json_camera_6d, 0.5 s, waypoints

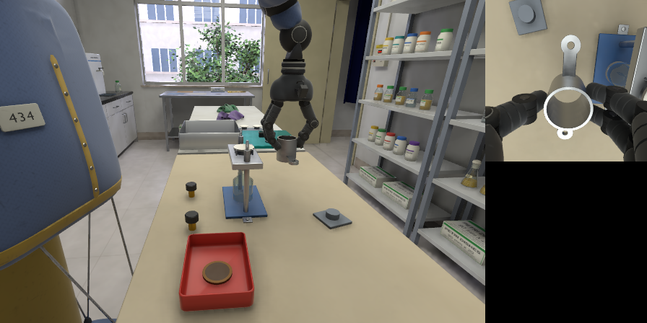R 126 -56 714, -1 94 35, -99 3 -11, 45, tips 0 -33 176, 15 33 178, -15 35 178. Base. Camera 368, 2 -94 -34
{"arm": {"position": [0.126, -0.056, 0.714], "rotation": [0.117, 0.345, -0.931, -0.993, 0.035, -0.112], "gripper": 0.045, "thumb": [0.000, -0.033, 0.176], "index": [0.015, 0.033, 0.178], "middle": [-0.015, 0.035, 0.178]}, "base": [0.000, 0.000, 0.000]}

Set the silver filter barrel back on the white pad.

{"arm": {"position": [0.037, -0.132, 0.667], "rotation": [0.126, 0.340, -0.932, -0.992, 0.032, -0.122], "gripper": 0.030, "thumb": [0.000, -0.013, 0.170], "index": [0.015, 0.018, 0.174], "middle": [-0.015, 0.017, 0.173]}, "base": [0.000, 0.000, 0.000]}
